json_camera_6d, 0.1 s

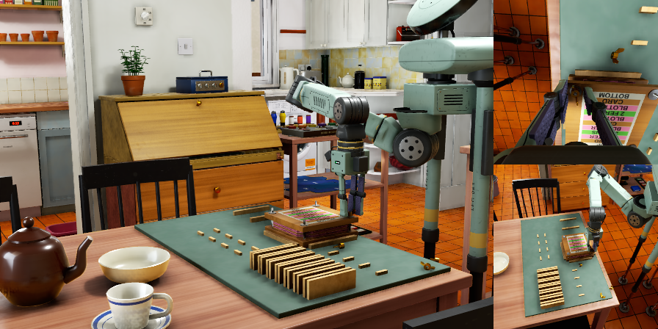R 259 110 1504, 2 99 16, -83 10 -54, 27. Base. Camera 1199, -2 -99 -16
{"arm": {"position": [0.259, 0.110, 1.504], "rotation": [0.550, 0.127, -0.825, -0.835, 0.104, -0.541], "gripper": 0.027}, "base": [0.000, 0.000, 0.000]}

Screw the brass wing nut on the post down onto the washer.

{"arm": {"position": [0.259, 0.110, 1.504], "rotation": [0.828, 0.078, -0.556, -0.561, 0.145, -0.815], "gripper": 0.038}, "base": [0.000, 0.000, 0.000]}
